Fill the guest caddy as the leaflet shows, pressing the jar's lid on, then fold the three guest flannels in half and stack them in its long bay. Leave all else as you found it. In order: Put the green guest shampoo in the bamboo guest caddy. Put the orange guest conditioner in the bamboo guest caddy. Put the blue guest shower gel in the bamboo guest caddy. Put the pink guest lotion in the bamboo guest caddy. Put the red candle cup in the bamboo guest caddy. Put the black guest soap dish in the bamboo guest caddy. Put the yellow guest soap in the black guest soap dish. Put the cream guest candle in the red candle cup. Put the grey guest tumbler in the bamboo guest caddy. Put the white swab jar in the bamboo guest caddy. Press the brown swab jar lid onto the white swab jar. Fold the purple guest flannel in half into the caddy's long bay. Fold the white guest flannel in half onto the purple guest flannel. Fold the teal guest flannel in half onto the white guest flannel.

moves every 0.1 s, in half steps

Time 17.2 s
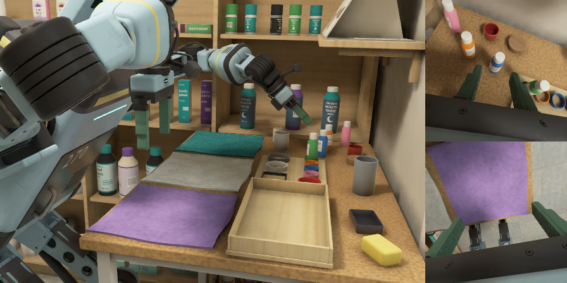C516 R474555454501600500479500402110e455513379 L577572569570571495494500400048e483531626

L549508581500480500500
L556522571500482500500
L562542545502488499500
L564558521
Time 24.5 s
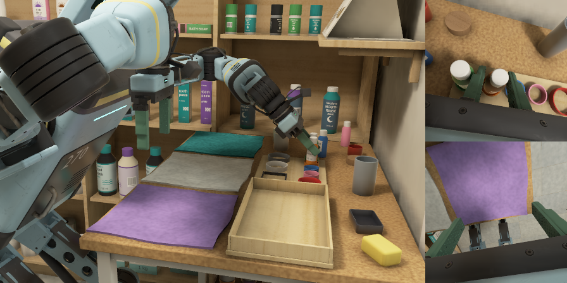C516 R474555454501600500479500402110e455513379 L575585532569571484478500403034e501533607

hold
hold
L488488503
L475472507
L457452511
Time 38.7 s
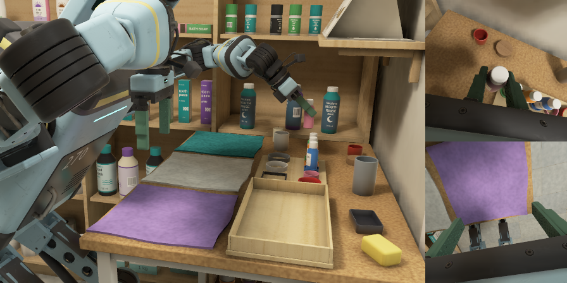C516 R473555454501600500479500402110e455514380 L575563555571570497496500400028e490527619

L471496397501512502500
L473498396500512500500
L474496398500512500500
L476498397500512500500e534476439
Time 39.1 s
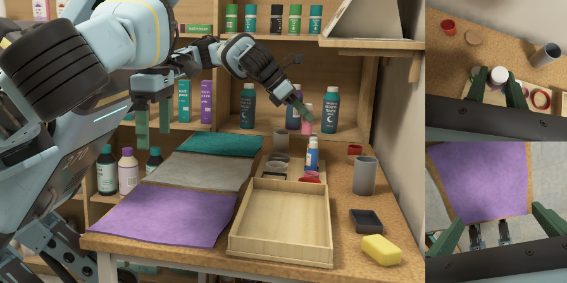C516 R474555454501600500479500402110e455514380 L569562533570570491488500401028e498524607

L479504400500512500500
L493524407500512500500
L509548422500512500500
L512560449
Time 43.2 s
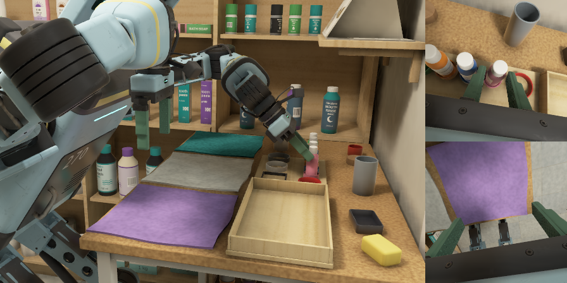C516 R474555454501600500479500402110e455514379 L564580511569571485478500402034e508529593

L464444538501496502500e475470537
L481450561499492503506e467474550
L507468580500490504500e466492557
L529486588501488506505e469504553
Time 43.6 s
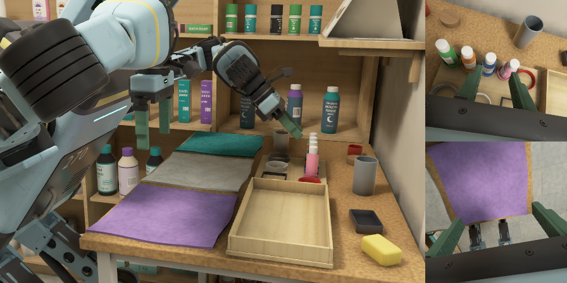C516 R473555454501600500479500402110e455514379 L560569522569572488483500401044e501524603

L538494590501488506500e471510548
L537494588501488506505e471508544
L536494591500486504500e472506539
L539494588502488504505
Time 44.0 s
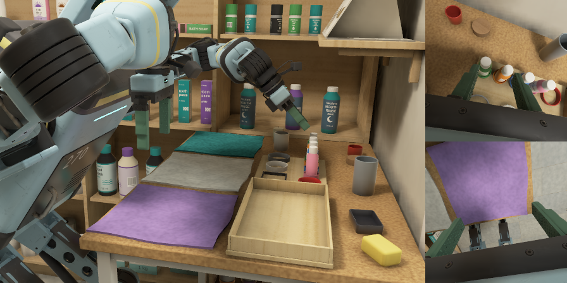C516 R474555454501600500479500402110e455513379 L568568542566575494492499400054e495526613

L547500584501488506500
L557508573501490506500
L567516562501494506500
L577522549501498506505
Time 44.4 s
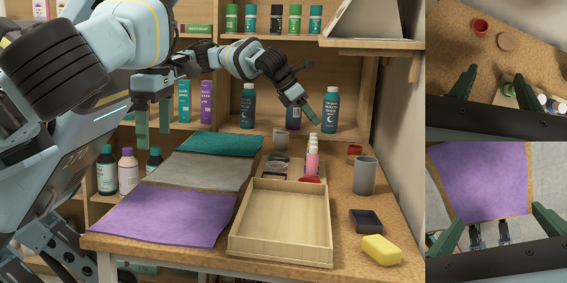C516 R474555454501600500479500402110e455513379 L580570558563578499499500400059e494529616

L580526541501500506500
L581528538500500504500e529510467
L581532534500500504500e532508459
L579538530500500504500
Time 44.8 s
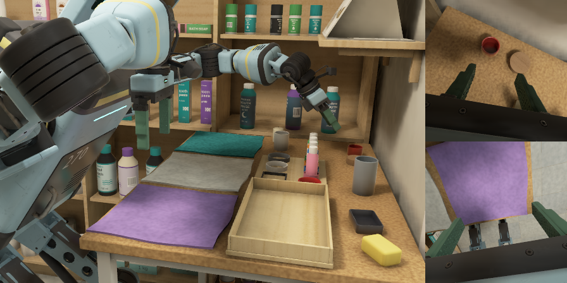C516 R474555454501600500479500402110e455513380 L597576567559581499499500400064e500531609

L575552521
L567562512500500500503
L554560502
L541550499
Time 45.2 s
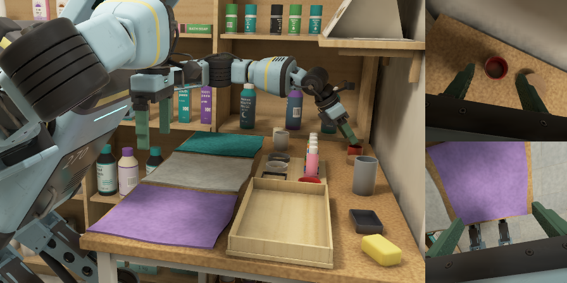C516 R474555454501600500479500402110e455513380 L611588570557582499499499400067e507538598

L527536497
L516524497
L508512499
hold
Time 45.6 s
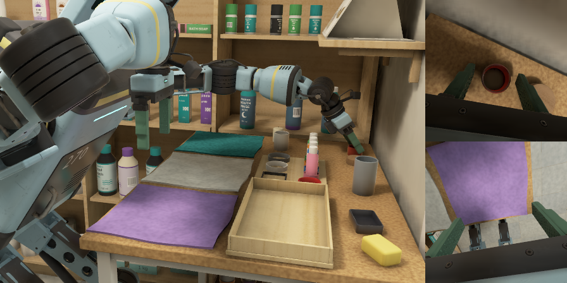C516 R474555454501600500479500402110e455513380 L615593570558582499499500400067e510542593

hold
hold
L500500500500500500496
hold
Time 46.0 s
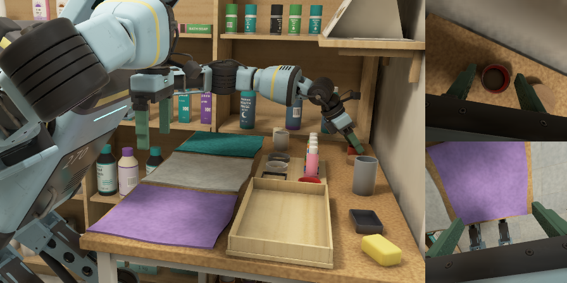C516 R474555454501600500479500402110e455513379 L615594570558582499499500400063e510542593

L500500500500500500496
hold
L500500500500500500496
hold
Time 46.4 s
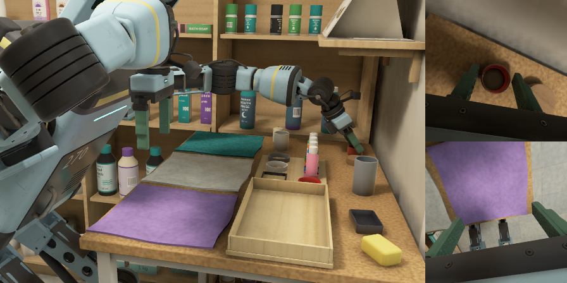C516 R474555454501600500479500402110e455513379 L615594570558582499499500400055e510542593

L500500500500500500496
hold
L500500500500500500496
hold
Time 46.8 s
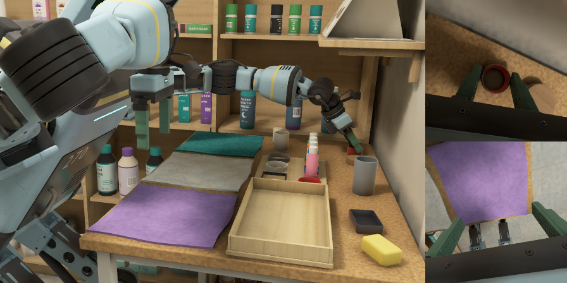C516 R474555454501600500479500402110e455513379 L615594570558582499499500400047e510542593

L500500500500500500496
hold
L500500500500500500496
hold
L500500500500500500496
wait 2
L496482500
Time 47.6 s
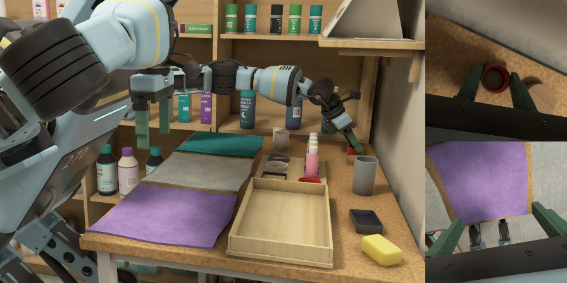C516 R474555454501600500479500402110e455513379 L615593570558582499499500400044e510542593

L488464499
L472442497
L457430491501502502500
L438432484501504502500
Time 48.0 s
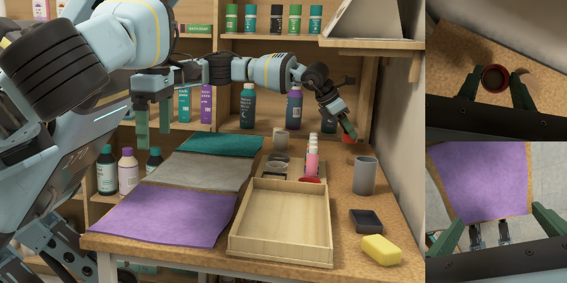C516 R474555454501600500479500402110e455513379 L608581568558582499498500400044e506536599

L421442476501506502500e461458555
L413448473501508502500e457468556
L413450467499508503500e463474545
L420458453499508503500
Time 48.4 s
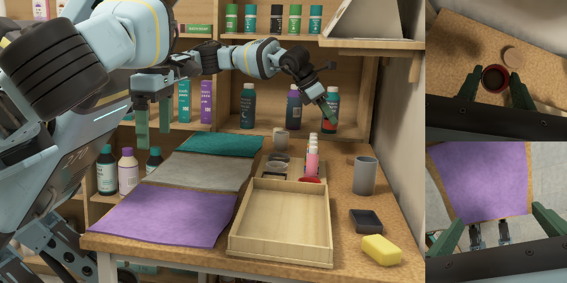C516 R474555454501600500479500402110e455513379 L590569562557582496493500400044e498529610

L427470436501508502500
L444482420501506502500
L458492407500506500500
L464500400500506500500e524480456
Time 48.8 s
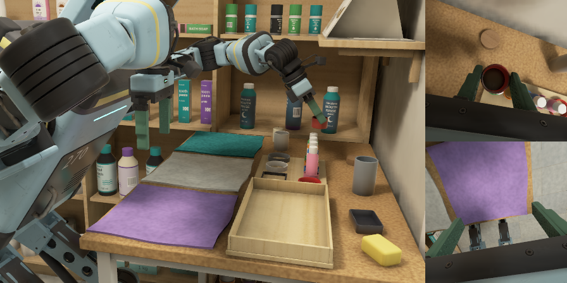C516 R474555454501600500479500402110e455513379 L579566544557582493488500401044e498525608

L465500397500506500500e523476453
L463496398499506503500
L464498400499506503500
L465498402500506500500
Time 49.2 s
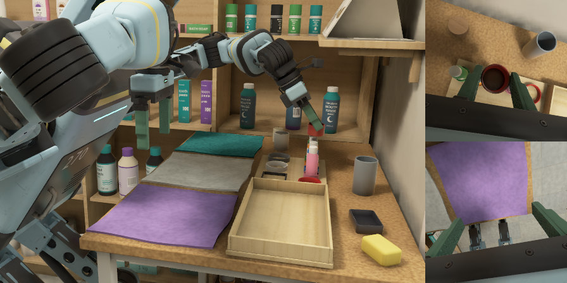C516 R474555454501600500479500402110e455514380 L572566523556582491484500401044e504521597

L465500402500506500500
L465500402500506500500e520482432
L467508403500506500500
L477534418500506500500
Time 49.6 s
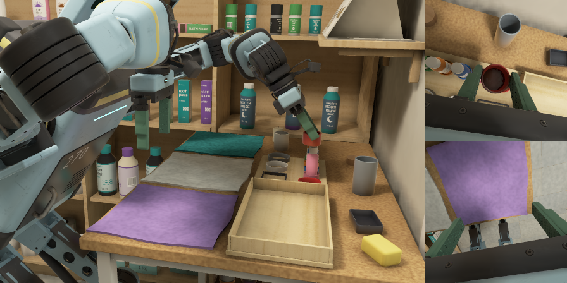C516 R473555454501600500479500402110e455513380 L565567502556582489480500402044e508518582

L488562440500506500500
L497572469
L499566487
L498548496
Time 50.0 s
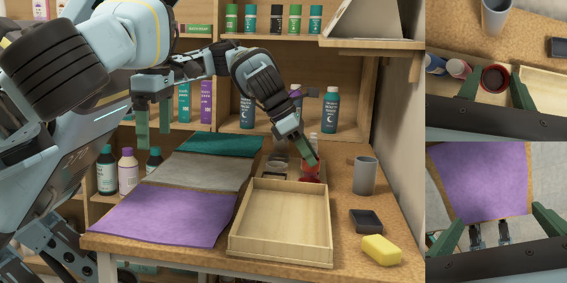C516 R474555454501600500479500402110e455513380 L564581495556582488478500402044e512525576

L500532500
L500514500
hold
hold
L500500500
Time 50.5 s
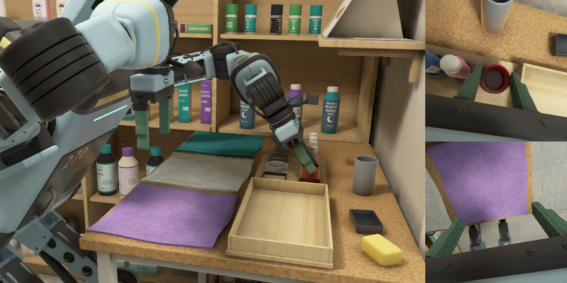C516 R474555454501600500479500402110e455513379 L564584495556582488478500402044e512527576

L500504500e498494501
L502508499
L502510499
L501510502
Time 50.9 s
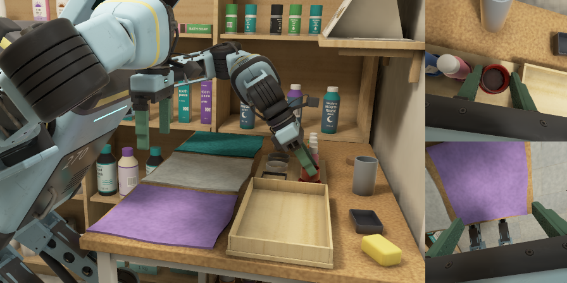C516 R474555454501600500479500402110e455514379 L564586495556582488478500402044e512527575

L501510502
L500510500
L500512500
L500512500
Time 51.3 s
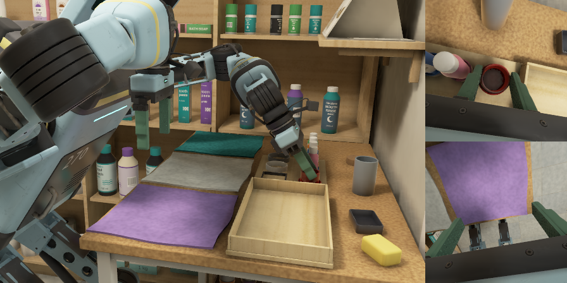C516 R474555454501600500479500402110e455514380 L564588495556582488478500402044e513528575

L500510500
L500508500
L500510500
L500510500
